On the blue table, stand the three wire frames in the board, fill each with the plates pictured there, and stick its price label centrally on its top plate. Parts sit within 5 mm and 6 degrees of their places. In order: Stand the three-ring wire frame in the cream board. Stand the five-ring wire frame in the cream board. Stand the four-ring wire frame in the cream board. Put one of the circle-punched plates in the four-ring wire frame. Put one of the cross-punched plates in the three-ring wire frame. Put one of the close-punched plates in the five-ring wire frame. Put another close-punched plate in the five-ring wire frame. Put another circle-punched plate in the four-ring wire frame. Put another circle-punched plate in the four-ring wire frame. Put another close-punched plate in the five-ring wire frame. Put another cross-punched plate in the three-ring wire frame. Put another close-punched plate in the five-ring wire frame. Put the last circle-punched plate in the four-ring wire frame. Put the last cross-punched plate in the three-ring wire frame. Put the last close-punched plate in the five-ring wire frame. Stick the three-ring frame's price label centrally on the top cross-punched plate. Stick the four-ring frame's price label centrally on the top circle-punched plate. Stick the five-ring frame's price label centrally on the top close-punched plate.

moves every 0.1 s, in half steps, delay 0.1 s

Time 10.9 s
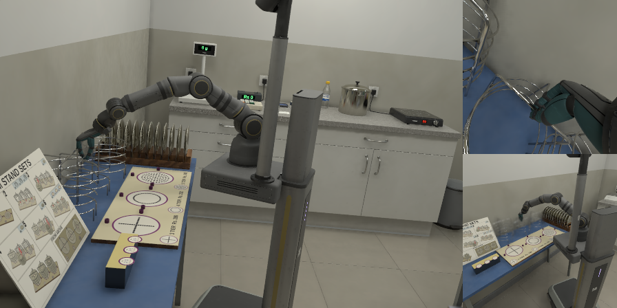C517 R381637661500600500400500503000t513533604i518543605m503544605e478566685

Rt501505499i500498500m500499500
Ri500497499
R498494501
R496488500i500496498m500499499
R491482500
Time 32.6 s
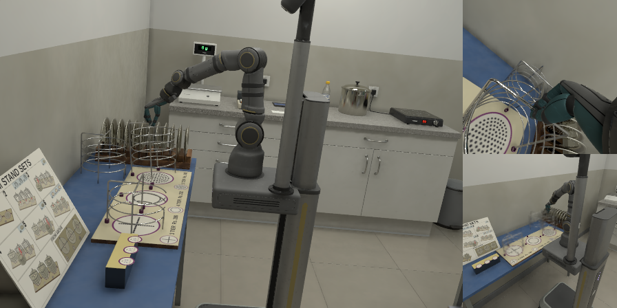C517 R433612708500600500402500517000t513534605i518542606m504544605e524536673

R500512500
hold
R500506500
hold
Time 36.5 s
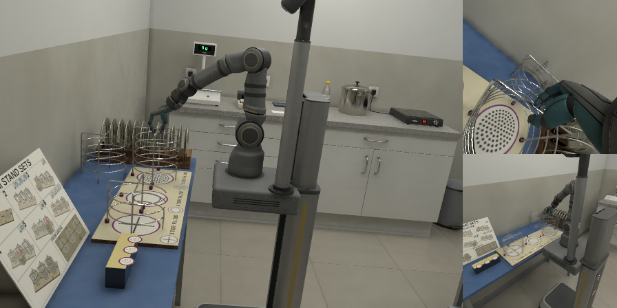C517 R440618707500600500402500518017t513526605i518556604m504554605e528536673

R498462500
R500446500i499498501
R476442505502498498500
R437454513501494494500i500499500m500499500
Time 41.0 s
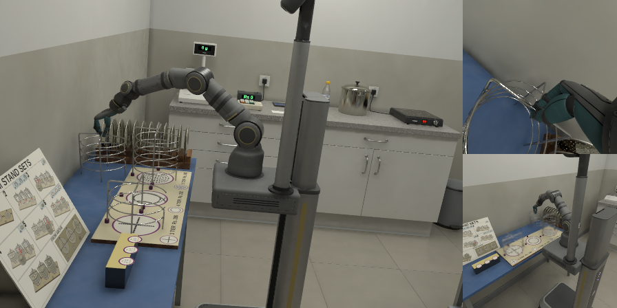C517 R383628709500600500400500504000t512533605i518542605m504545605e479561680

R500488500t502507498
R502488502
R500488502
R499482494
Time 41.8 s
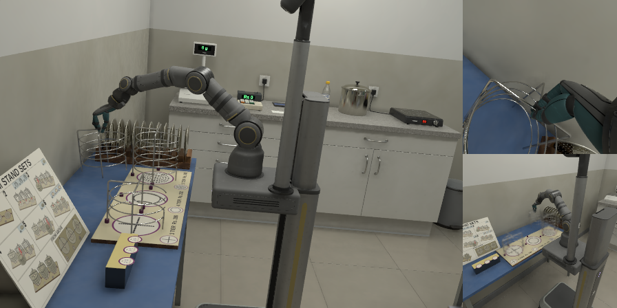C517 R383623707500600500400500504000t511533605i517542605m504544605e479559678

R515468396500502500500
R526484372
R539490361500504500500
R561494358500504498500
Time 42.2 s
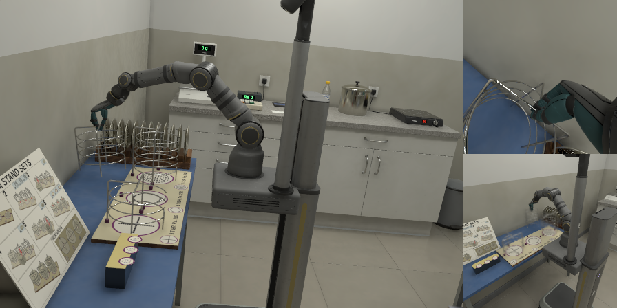C517 R384617692500600500400500505000t511533605i517542605m504544605e484554669

R585494362500504498500
R609494373500504498500
R628494389500504500500
R641494410500506500500
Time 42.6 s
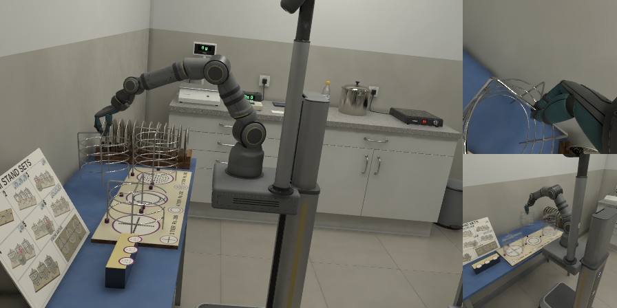C517 R396617669500600500400500507000t511533605i517542605m504544605e496545659

R651494427
R643500444500504496500
R624506458
R596510473500504498500
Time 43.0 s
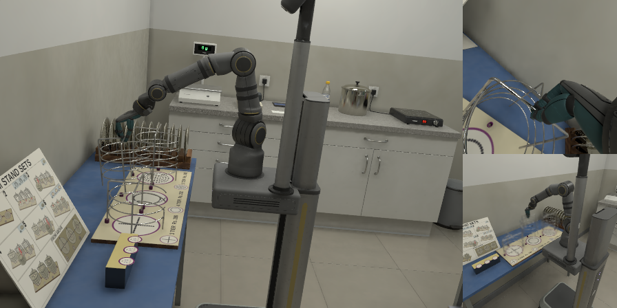C517 R419616656499600500400499510000t511533605i517542605m504544605e517537663

R570510482
R547506489
hold
R510500499
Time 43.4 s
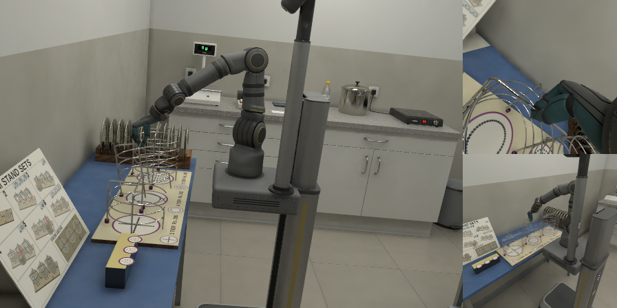C517 R433618651499600500401499511000t511533605i517542605m504544605e526536674

hold
hold
hold
hold
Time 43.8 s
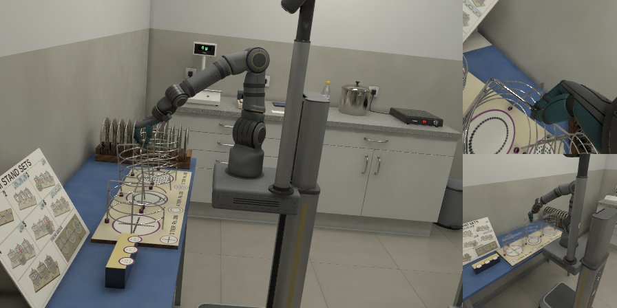C517 R434618651500600500401500511000t511534605i517542605m504544605e526536675

R498500502500502498500
R498502502500504500500
hold
R500502500500504500500
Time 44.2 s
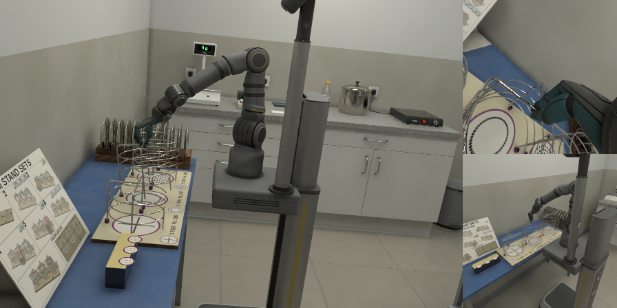C517 R434618651500600500401500512000t511534605i517542605m504544605e526536675

R500502500500504500500
R500504500500506500500
R498506500
R498508500
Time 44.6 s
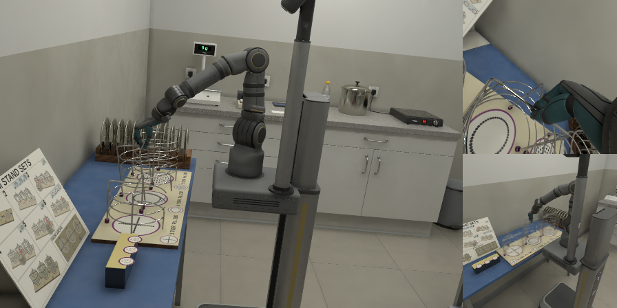C517 R434619651500600500401500515000t511534605i517542605m504544605e526536674

R498512502
R500512502
R500510502
hold
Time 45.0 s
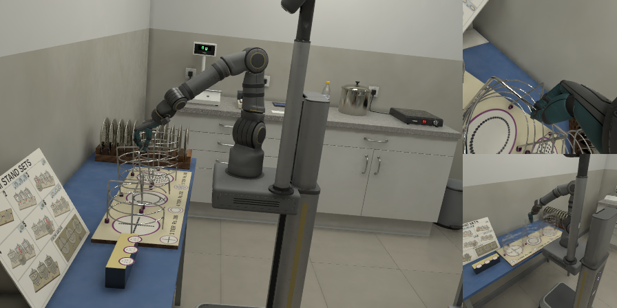C517 R434621651500600500401500516000t511534605i517542606m504544605e525536673

hold
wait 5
R498498504
hold
hold
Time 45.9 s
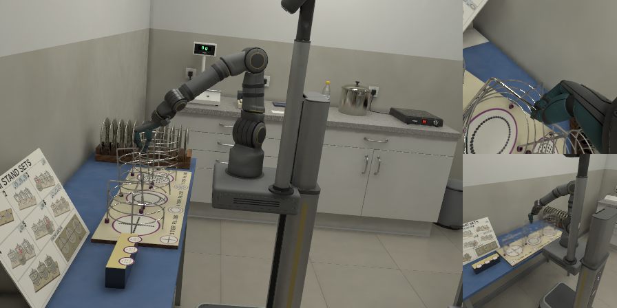C517 R434622651500600500401500516000t512534605i517542606m504544605e525536672

Rt502509497i500496498m500498499
hold
hold
R500494500
R500488498
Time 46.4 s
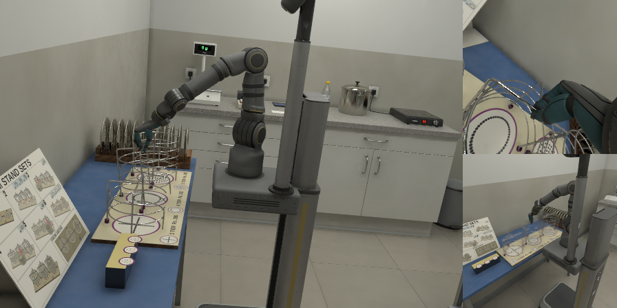C517 R434622651500600500401500516000t511534605i518542605m503543604e525536672

R500484498
R500484498
R498486498
R498486500
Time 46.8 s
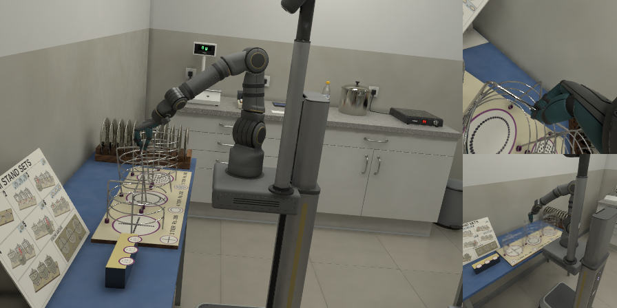C517 R434620651500600500401500516000t511534605i518542605m503543604e525536673

hold
hold
hold
Rt504508498
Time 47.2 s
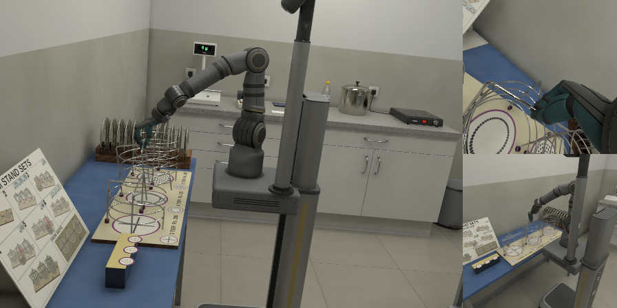C517 R434619651500600500401500516000t511534605i518542605m503543604e526536674

hold
hold
R500498502500504500500
R500500504500506500500
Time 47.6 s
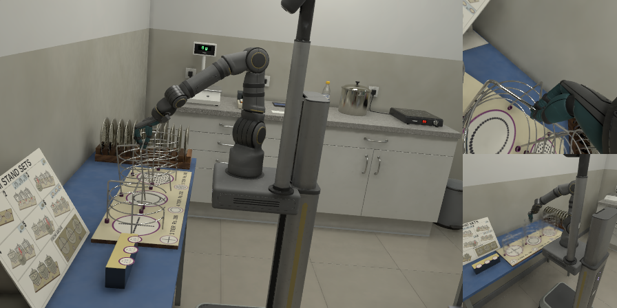C517 R434619651500600500401500516000t512534605i518542605m504543604e526536674

R499500506500508500500
R499500506500508500500
R499500506500508500500
R499502506500508500500
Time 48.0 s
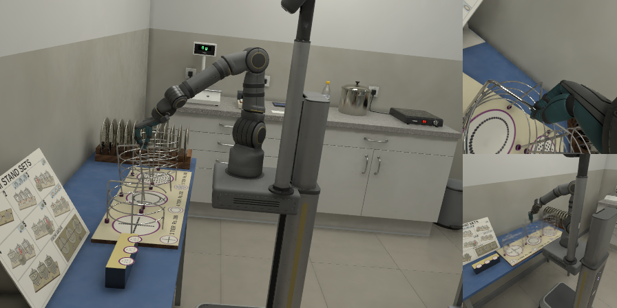C517 R434619652500600500402500519000t512534605i518542605m504543604e526536673

R500504504
R500508504
R500510502
R500512502
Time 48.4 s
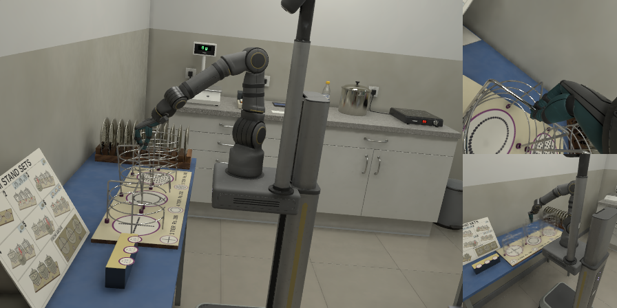C517 R434620652500600500403500523000t512534605i518542605m504543604e525536673

R498510500
hold
hold
hold
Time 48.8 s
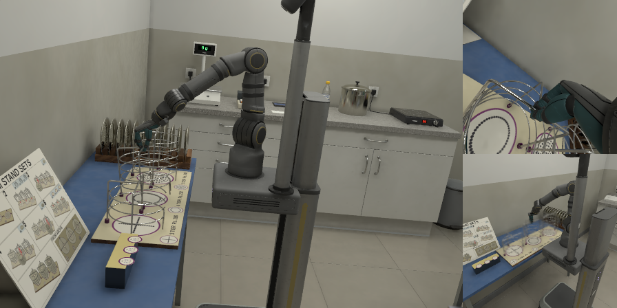C517 R434622652500600500403500523000t512534605i518542605m504543604e524536672

hold
R502502502500498500500
R506506501500496500500
R512510499
R518512498500496500500
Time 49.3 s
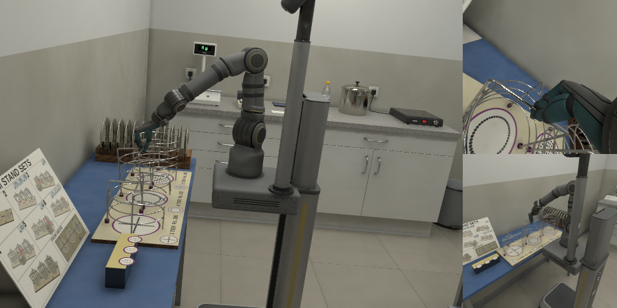C517 R434622652500600500402500522000t512534605i518542605m504543604e524536672

R522512496
R524510495
R522510496
R520510496
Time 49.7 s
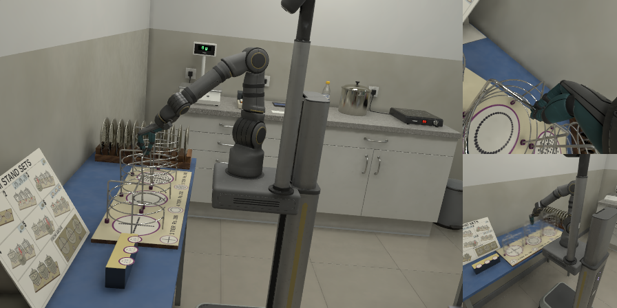C517 R437625651500600500402500520000t512534605i518542605m504543604e526536673

hold
R506504499
hold
hold
